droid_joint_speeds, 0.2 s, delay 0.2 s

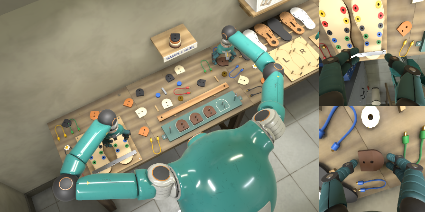R joints 67 60 -36 67 70 -93 -52, 579 -414 18, 1 1 -100, 42 91 1, 68, tips 0 -43 146, 12 42 147, -12 42 147. L joints 95 97 -72 130 -79 82 -45, 374 303 143, 0 0 -100, -18 -98 0, 59, tips 0 39 146, 12 -37 147, -12 -38 147. Torso joints 435. Base. Camera -219 316 1475, 44 -17 -88, -47 -88 -6

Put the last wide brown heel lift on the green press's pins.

[0.00, 0.00, 0.00, 0.00, 0.00, 0.00, 0.00, 0.59, 0.000, 0.020, 0.000, 0.000, -0.017, 0.000, 0.000, -0.018, 0.000, 0.00, 0.00, 0.00, 0.00, 0.00, 0.00, 0.00, 0.53, 0.000, 0.000, 0.000, 0.000, 0.000, 0.000, 0.000, 0.000, 0.000, 0.000, 0.000, 0.000, 0.00]
